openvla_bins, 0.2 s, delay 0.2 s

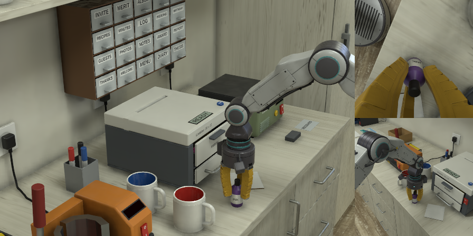R 165 208 1628, 2 92 39, -98 10 -18, 30. Camera 1731, -1 -92 -39

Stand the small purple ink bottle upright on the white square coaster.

134 104 133 128 142 134 7
